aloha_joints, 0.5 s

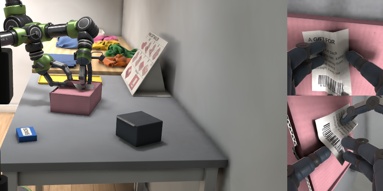R joints -53 -10 107 -14 -87 55, 417 26 885, 84 -3 -54, 54 -2 84, 15, tips 0 -15 143, 12 17 147, -12 19 147. L joints -16 7 95 37 -88 106, 494 33 877, 5 1 -100, -4 -100 -2, 31, tips 0 24 145, 12 -24 147, -12 -23 147. Torso joints 697. Base. Camera 795 -1470 1284, -3 96 -28, 100 6 7
[-0.288, 0.116, 1.650, 0.646, -1.532, 1.854, 0.24, 0.000, 0.024, 0.145, 0.012, -0.024, 0.147, -0.012, -0.023, 0.147, -0.928, -0.179, 1.866, -0.242, -1.512, 0.957, 0.12, 0.000, -0.015, 0.143, 0.012, 0.017, 0.147, -0.012, 0.019, 0.147, 0.697, 0.000, 0.000, 0.000]

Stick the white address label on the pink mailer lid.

[-0.292, 0.114, 1.630, 0.629, -1.521, 1.847, 0.28, 0.000, 0.026, 0.147, 0.012, -0.024, 0.147, -0.012, -0.025, 0.147, -0.933, -0.182, 1.870, -0.251, -1.513, 0.963, 0.31, 0.000, -0.038, 0.148, 0.012, 0.017, 0.147, -0.012, 0.018, 0.147, 0.695, 0.000, 0.000, 0.000]
